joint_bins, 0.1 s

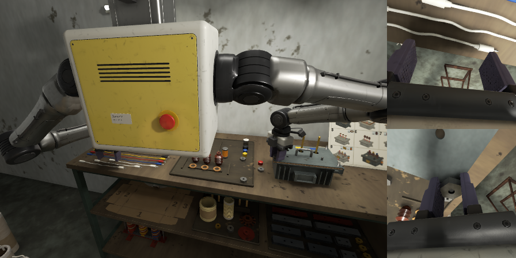R joints 47 78 -80 123 64 -69 -75, 341 -383 129, 0 0 -100, -83 -56 0, 27. L joints -18 54 -2 115 49 -86 21, 311 440 60, 0 0 -100, 0 -100 0, 94. Torso joints 462. Base. Camera -451 -207 573, 90 22 -38, 22 -97 -4

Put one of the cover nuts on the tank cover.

125 128 132 128 128 127 171 0 128 128 128 128 128 128 128 255 128 128 128 128
